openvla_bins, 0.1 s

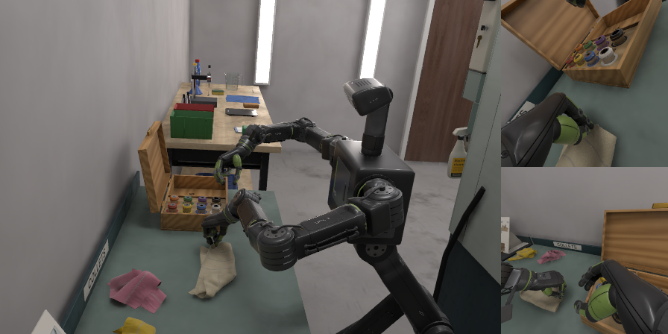R -76 50 1580, 3 93 -36, -98 -5 -19, 26, tips 15 27 125, 23 67 125, 6 67 125, -10 41 66, -22 39 59. L -118 248 1502, -12 92 37, 85 29 -45, 0, tips 14 -43 124, 23 -45 124, 6 -49 126, -10 -43 56, -22 -42 51. Base. Camera 792, 7 -94 -35

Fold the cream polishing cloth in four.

128 128 128 128 128 128 69 128 128 128 128 128 128 128 128 128 128 128 128 128 128 128 128 127 127 128 128 129 0 128 128 128 128 128 128 128 128 128 128 128 128 128 128 128 128 128 128
